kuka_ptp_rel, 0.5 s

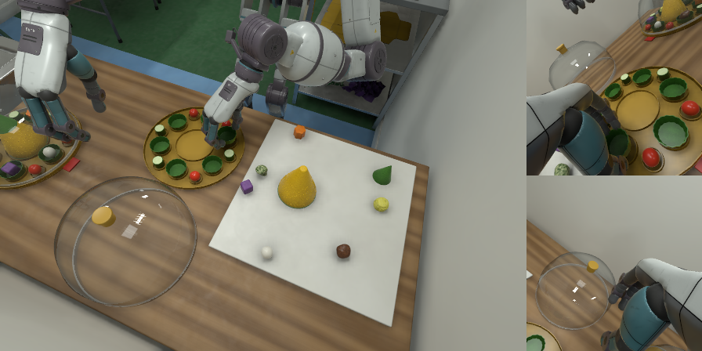R joints 89 28 -55 95 -140 88 -134, 840 -55 236, 0 0 -100, 100 9 0, 48, tips 21 24 153, 34 92 155, 9 92 154. L joints 43 27 -24 121 27 -87 16, 646 121 52, -1 0 -100, -93 36 1, 44, tips 21 -24 153, 34 -89 154, 9 -89 154. Torso joints 464. Base. Camera 1049 360 624, -47 -15 -87, -35 94 3

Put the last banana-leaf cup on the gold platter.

R: PTP_REL {A1 -0.02, A2 0.02, A3 0.02, A4 -0.04, A5 0.03, A6 -0.05, A7 -0.04}
R: GRIP(48.2)
L: PTP_REL {A1 -0.26, A2 -0.07, A3 -0.18, A4 -0.31, A5 -0.29, A6 0.50, A7 -0.07}
L: GRIP(29.2)
